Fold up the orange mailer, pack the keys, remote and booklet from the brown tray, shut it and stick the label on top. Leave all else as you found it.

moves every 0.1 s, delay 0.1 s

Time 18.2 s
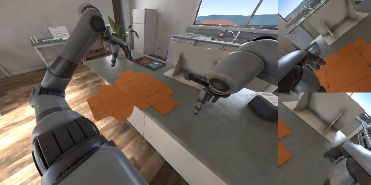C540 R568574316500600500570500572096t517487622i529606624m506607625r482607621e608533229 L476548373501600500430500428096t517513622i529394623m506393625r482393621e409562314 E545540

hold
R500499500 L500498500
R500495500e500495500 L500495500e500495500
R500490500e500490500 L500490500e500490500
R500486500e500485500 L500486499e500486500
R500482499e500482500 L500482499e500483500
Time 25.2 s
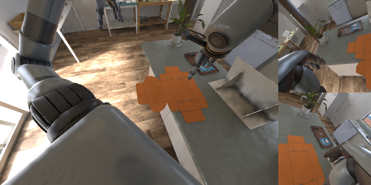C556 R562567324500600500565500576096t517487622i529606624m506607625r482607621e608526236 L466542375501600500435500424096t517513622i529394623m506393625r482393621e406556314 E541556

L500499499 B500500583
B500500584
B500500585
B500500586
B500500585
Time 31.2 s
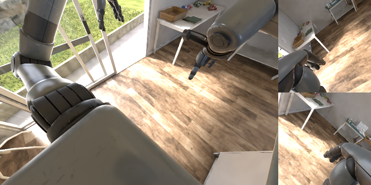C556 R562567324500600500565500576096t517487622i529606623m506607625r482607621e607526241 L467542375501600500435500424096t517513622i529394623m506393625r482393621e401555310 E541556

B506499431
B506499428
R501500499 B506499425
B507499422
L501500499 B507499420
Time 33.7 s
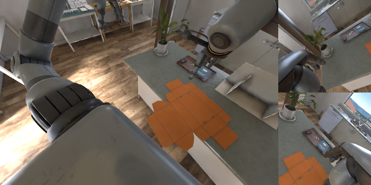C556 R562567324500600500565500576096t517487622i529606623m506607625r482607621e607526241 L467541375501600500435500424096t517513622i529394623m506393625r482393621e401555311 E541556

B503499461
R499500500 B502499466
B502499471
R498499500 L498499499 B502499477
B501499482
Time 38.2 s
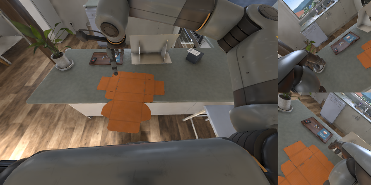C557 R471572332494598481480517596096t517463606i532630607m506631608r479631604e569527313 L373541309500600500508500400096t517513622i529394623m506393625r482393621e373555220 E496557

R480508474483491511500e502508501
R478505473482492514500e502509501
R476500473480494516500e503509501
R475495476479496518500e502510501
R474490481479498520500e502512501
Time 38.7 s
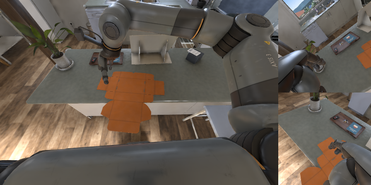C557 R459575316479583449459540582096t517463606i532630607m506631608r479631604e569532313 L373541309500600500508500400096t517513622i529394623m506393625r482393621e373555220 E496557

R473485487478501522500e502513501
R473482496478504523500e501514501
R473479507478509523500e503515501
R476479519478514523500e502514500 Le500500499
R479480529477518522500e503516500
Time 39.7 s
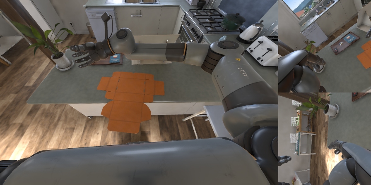C557 R432553329420479444448569550096t517463606i532630607m506631608r479631604e568549314 L373541309500600500508500400096t517513622i529394623m506393625r482393621e373555220 E496557

R501523547448522508500e498530495
R505532546445521506500e498530494
R507533540441518508500e498529493
R509529533437515511500
R509529524434512513500
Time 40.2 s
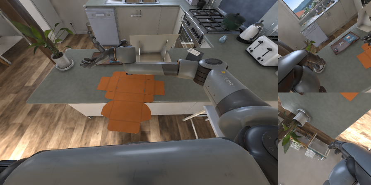C557 R433564357418447521443581487096t517463606i532630607m506631608r479631604e567564311 L373541309500600500508500400096t517513622i529394623m506393625r482393621e373555220 E496557

R509532517434510514500
R509537511434510514500
R512542509432510512500
R514546505431509509500e502518490
R515550500431509504500e500518490
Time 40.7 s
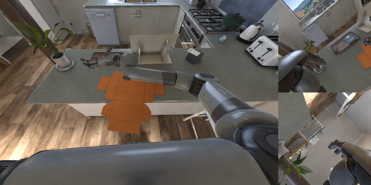C557 R439585368437500577423505437096t517463606i532630607m506631608r479631604e567577306 L373541309500600500508500400096t517513622i529394623m506393625r482393621e373555220 E496557

R513551493443506495500e496513493
R514548494462503486500e493505499
R516543494475500481500e492499502
R518538493481498479500e492497503
R519532491483497480500e492496504
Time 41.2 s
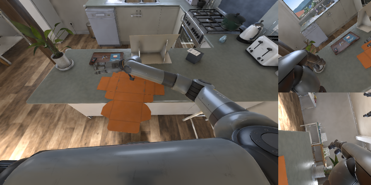C557 R447615365452572550413468463096t517463606i532630607m506631608r479631604e565583303 L373541309500600500508500400096t517513622i529394623m506393625r482393621e373555220 E496557

R521527489483497482500e492497503
R521522488484498484500e493497502
R520518487485498486500e493497503
R518514487487497487500e494498502
R516511488489497488500e494498502
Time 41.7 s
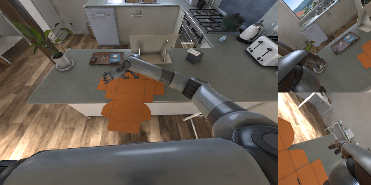C557 R459630358477595522407486465096t517463606i532630607m506631608r479631604e562581305 L373541309500600500508500400096t517513622i529394623m506393625r482393621e373555220 E496557

R515508490490498490500e494498502
R513506490490498491500e495498501
R512504492492498493500e496499501
R509503493494498495500
R507502495496499496500
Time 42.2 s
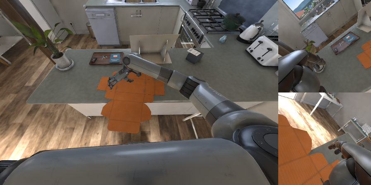C557 R467634352494600504408496462096t517463606i532630607m506631608r479631604e559581305 L373541309500600500508500400096t517513622i529394623m506393625r482393621e373555220 E496557

R504501497498500497500
hold
hold
R500503500 L502503501500501500500
R500519501499500500500 L509518507501506500500
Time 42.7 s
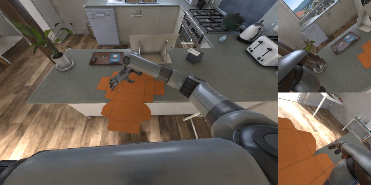C557 R470635350498600500408499461096t517463606i532630607m506631608r479631604e559580306 L373541309500600500508500400096t517513622i529394623m506393625r482393621e373555220 E496557

R500536501 L516534514502511499500
R500543501500499500500 L519542518503513498500
R500542501 L520543519503514499500
R500533501 L520542518503514499500
R501525500 L521542517503514499500
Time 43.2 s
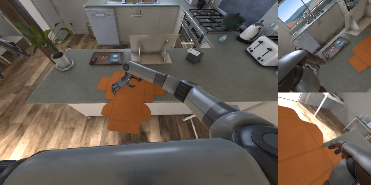C557 R470653350499600499408498461096t517463606i532630607m506631608r479631604e552585303 L381558316502600504489504401096t517513622i529394623m506393625r482393621e374563218 E496557

R501519500 L521542517503514499500
R501516499 L521542517503514498500
R501512500 L520542518503514498500e503510502
L519543520503513499500
L518543521503513499500
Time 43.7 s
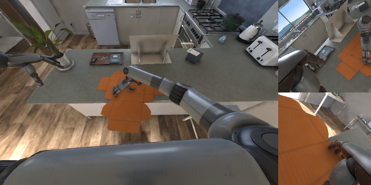C557 R469660352498600500408498461096t517463606i532630607m506632606r479631604e547587303 L392582327505600508462509408096t517513622i529394623m506393625r482393621e376571221 E496557

L518543521503514498500
L518543521503514498500
Rm500498503 L518543521503513499500
Ri500499499 L518543521503513499500
L517540520503513499500
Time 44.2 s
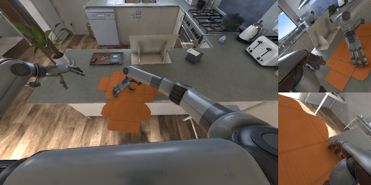C557 R469660352498600500408498461096t517463606i532630606m506632606r479631604e547587302 L403605337510599511440515421096t517513622i529394623m506393625r482393621e378577228 E496557

Rm500497504 L511525514502508499500
L503509506
Ri500501501
Rm500496504
hold
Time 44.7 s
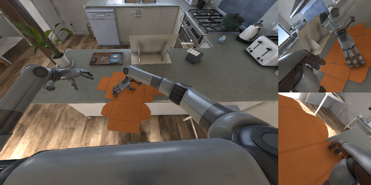C557 R469660352498600500408498461096t517463606i532629606m506633607r479631604e547587302 L409616342512598512431517430096t517513622i529394623m506393625r482393621e380582233 E496557

hold
Rm500496504 L498502504
Rt499501501m500495504 L497503505
L497503505
hold
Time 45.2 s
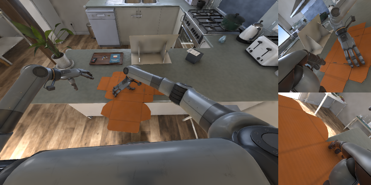C557 R469660352498600500408498461096t517463606i532630607m506632607r479631604e547587302 L408616342512598513431517429096t517513622i529394623m506393625r482393621e380582234 E496557

L499501503
Rm500494504
hold
R502512500499502499500
R503512501499505499500
R505512504498510499500
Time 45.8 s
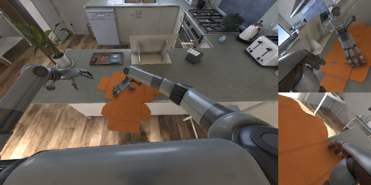C557 R469660352498600500407498462096t516463606i532630607m506632607r479631604e548587302 L408616342512598513431518429096t517513622i529394623m506393625r482393621e380582234 E496557

R507512506498514499500t501501501m500493504
R510512507499517499500t503501501m500492504
R513512508499520500500t505501502
R516512508499522500500t507500501m500491505 L502500503
R517512507498522500500i500499500m500491505e524508492
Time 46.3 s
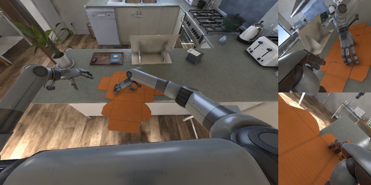C557 R472660355498600501401498488096t512463606i532630606m506633606r479631604e556590300 L408616342512598512431518429096t517513622i529394623m506393625r482393621e381582234 E496557

R517512507498522500500t508500501e522508491
R517512506499521500500m500491505
R516511505499521501500t507501501
R515511505499522501500
R514511505499522501500m500492504 L500501501
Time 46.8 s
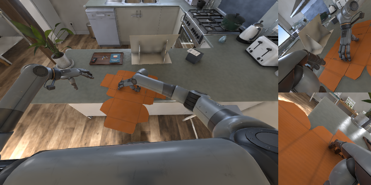C557 R478660358499600501403499524096t516463606i532630606m506631607r479631604e566593296 L408616343512598512431518429096t517513622i529394623m506393625r482393621e381582234 E496557

R515511504499522501500t506501501
R514511503499520501500
R514511503499518501500
R511511502499513501500
hold
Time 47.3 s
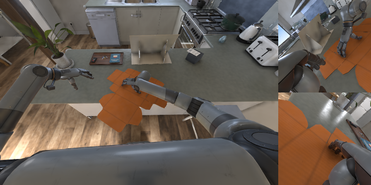C557 R483660361499600501415499553096t518463606i532630606m506631607r479631604e570598290 L408616342512598512431518429096t517513622i529394623m506393625r482393621e381582234 E496557

R504511499500504501500
Rt503502501
Rt503502502
hold
Lt509495502i500496498m500499500
Rt503502502 Lt540471501i502485493m500489498r500496499
Lt559440486i503476486m500478494r499485494
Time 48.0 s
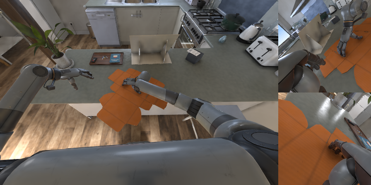C557 R484660360499600501416499554096t518463606i532630606m506631607r479631604e571599289 L408616342512598512431518429096t519512622i529394623m506393625r482393621e381582234 E496557

Lt549416466i503470479m500466486r498477488
Rt503502502 Lt508412453i503474477m500470483r497474484
Ri500500501 Lt485439464i502485485m500477484
Rt502502502m500493504 Lt484472483m500489490r499489491
Lt491493497i500500499m500499499
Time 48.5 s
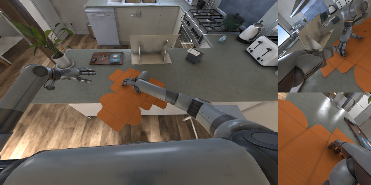C557 R484660360499600501416499555096t518463606i532630606m506631607r479631604e571599289 L408616342512598512431517429035t573408580i533361601m506353607r479364606e381582234 E496557

Lt495505508i499505504m500535520r501513509
Lt487511514i498517513m500588512r506563518
Lt479517516i498520514m500604470r509598488
R504511500i500499500 Lt476514511i498519511m500573442r506583448
Lt483509506i499511505
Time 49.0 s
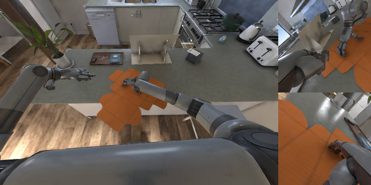C557 R484660360499600501416499555096t517463606i532630607m506631608r479631604e571599289 L408616342512598512431517429000t554411589i531378616m506434616r485422619e381582234 E496557

Lt492506502i500505501
Lt497504502i500500499m500500494
L501502502t499502500i500498498m500500497r500499495
R504503500 L507516504t498501500i500496497r500499496
R504493500 L516536507499500501500i500496497
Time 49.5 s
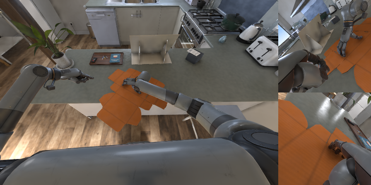C557 R484660360499600501416499555096t517463606i532630606m506631608r479631604e571599289 L408616342512598513431518429000t536422595i529394623m506460565r487463563e381582234 E496557

R506483496501502502500t501503502 L522546508498500502500
R510476490502501503500t499501501m500497501 L524548506498500502500t500500499i500496497
R517480481503500505500t498499499m500505498 L523547505499500502500
R523486472504500506500m500506497 L522547505
R526490468504500507500m500506497 L516533504500500501500
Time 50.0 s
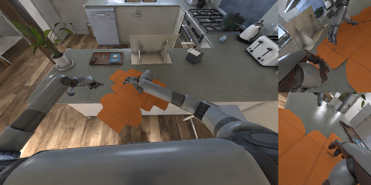C557 R488652355495600504417494556096t518465608i532629607m506625611r479631604e580600283 L419640345510599509431513429000t535423595i529394623m506460564r487462560e386591237 E496557

R527491469504500507500t499499499 L507514501
R519494478502499505500
R507498490
R500500498500500500500
hold
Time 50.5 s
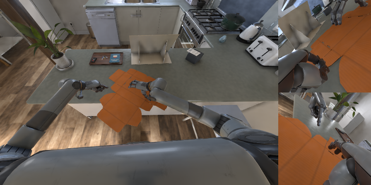C557 R499648343485598509418483555096t517463606i532629607m506631608r479631604e594600270 L423648346509599509431512429000t535423594i529394623m506460564r487462560e389594240 E496557

L500501501
hold
Rt509505504i500502499m500501500
Rt537528511i501505497m500503500r500501499
Rt562565503i501509494m500513498r500503500
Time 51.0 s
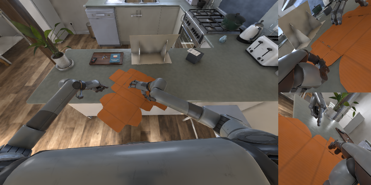C557 R499648343486598509418483555096t518464607i532630606m506631608r479631604e594600269 L423648346509599509431512429000t535423594i529394623m506460564r487462560e389594239 E496557

Rt557598481i501510492m500518496r499509496
Rt515610460i501506495m500515495r499509496
Rt483581463i501504496m500506498r499509494
Rt475542480
Rt487511497i500500501m500496504r500502499
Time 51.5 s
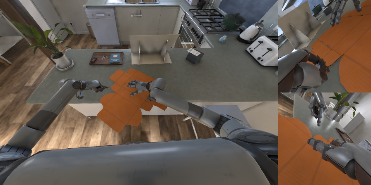C557 R499648343486599509418483555042t579587580i533641598m506651603r478642599e595600269 L423648346509599509431512429000t535423594i529394623m506460564r487462560e389594239 E496557

Rt492497508i499494507m500471518r502485513
Rt489488515i498481517m500416513r506438523
Rt479483516i497471521m500396472r509400494
Rt477484512m500423444r507412452
Rt482489505m500471448r503453444
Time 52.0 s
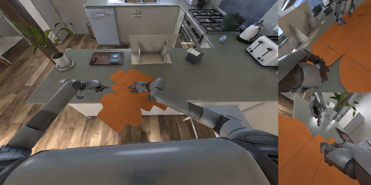C557 R499648343486599509418483555000t554589589i531625613m506569617r484583619e595600269 L423648346509599509431512429000t535423594i529394623m506460564r487462560e389594239 E496557

Ri499494502
Rt497497501m500500493
R500501500t498498502m500500498r500501494
R502507500t499499500 L502507499
R504516499 L504517499
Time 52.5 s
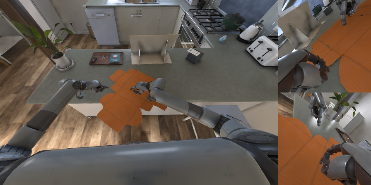C557 R499648343486599509418483555000t536578595i530610620m506540565r487536563e595600269 L423648346509599509431512429000t535423594i529394623m506460564r487462560e389594239 E496557

R505521498 L505522499
R505521499 L504520499
R503518499 L502518499
R501514499 L501515500
R500508500 L500509500
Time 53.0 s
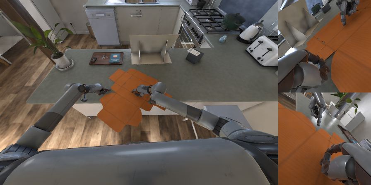C557 R501658343486599509418483555000t536577594i530610620m506540565r487537559e594602267 L425658346509599509431512429000t535423594i529394623m506460564r487462560e392597240 E496557

R500503500 L500505499i500497497
Li500497497
Ri500499501 Li500498497
Li500498498
R500502500 L505503500i500500499
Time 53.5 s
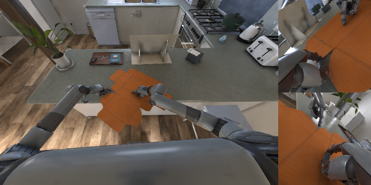C557 R501660343485598510419482555000t536577594i530611620m506540565r487537559e593603267 L425660346509599509431513429000t535423594i530390620m506460564r487462560e393598240 E496557

R500503500 L511504500
L512504506i500502500
R501503502 L509504514499500501500
R502503502 L507504519i500500501
R502503502 L508504522
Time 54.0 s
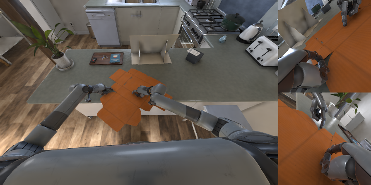C557 R501660344485598510419482555000t536577594i530611620m506540565r487537559e593603267 L429661349510599510431514429000t535423594i530391619m506460564r487462560e395599244 E496557

R502503502 L510504523
R503503502i500497501 L512504524i500502501
R504503502 L514504524i500501501
R504503503 L515504525
R504503503i500496501 L518504525i500501501
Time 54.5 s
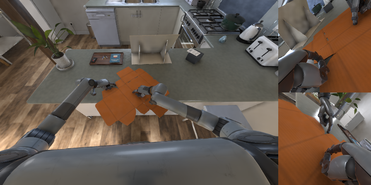C557 R502660344485598510419482555000t536577594i530611620m506540565r487537559e594602267 L435661361510599510431514429000t535423594i529391620m506460564r487462560e400600255 E496557

R504503503 L520504525
R504503502 L522505524i500500501
R504503502 L524506523500499501500
R504503503i500497502 L525506521501499500500i500498500
R504503503i500496502 L527507519i500497499
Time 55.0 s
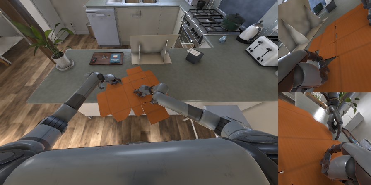C557 R504660345485598510419481555000t536577594i530610620m506540565r487537559e596601268 L445661374511599510431515429000t535423594i529392621m506460564r487462560e409600268 E496557

R504503503i500497502 L527506517500500501500
R504503502 L528506515500500500500i500497499
R504503503i500497501 L528506513
R504504502i500498500 L528505511500501501500
R504504502 L527504510i500499500
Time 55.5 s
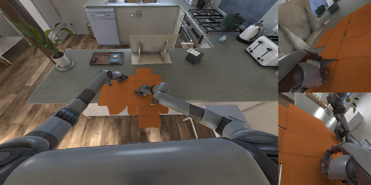C557 R506659346484598510419481555000t536577594i529610621m506540565r487537559e597600268 L459662383513598513432518429000t535423594i530389621m506460564r487462560e419599276 E496557

R503503502i500498500 L525504508499500501500
R503503502 L523504506i500499500
R503503502i500498501 L522504504i500498499
Ri500497501 L516504502
hold
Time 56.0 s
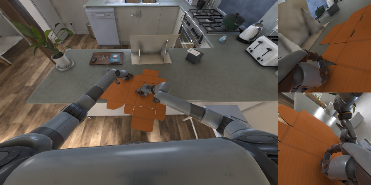C557 R507660346484598510419481555000t536577594i529609621m506540565r487537559e598599268 L472662387513598513432519429000t535423594i530387620m506460564r487462560e427599281 E496557

Ri500498501 Li500501500
Ri500499501 Li500502501
Li500504501
L501491500i499505502
Ri500500501 L501476499
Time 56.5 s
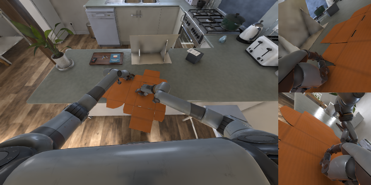C557 R507659346484598510419481555000t536577594i529609621m506540565r487537559e598599268 L473662387513598513432518429000t535423594i530386619m506460564r487462560e428599282 E496557

L491473490i500504501
L477480479i500501500
Ri500497501 L468490471i500499500
L463497468499500500500
L462501467
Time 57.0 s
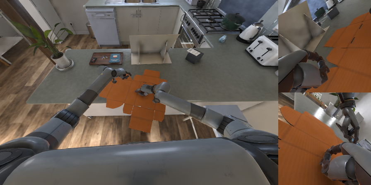C557 R507660346484598510419481555000t536577594i530610621m506540565r487537559e597599268 L465651379512598513432518429000t535423594i529391621m506460564r487462560e416601272 E496557

Ri500498500 L462501467498501501500
L463501467
Ri500500499 L463501466
L462501467499500500500
L462501467498500501500
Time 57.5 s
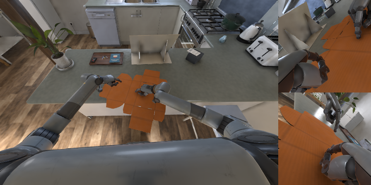C557 R507660346484598510419481555000t536577594i530610620m506540565r487537559e597599268 L445651360511599512431516429000t535423594i530390621m506460564r487462560e401602253 E496557

Ri500498501 L463501467
Ri500499501 L463501467
L463501467499500500500
Ri500498501 L463501467
L463501467498500501500
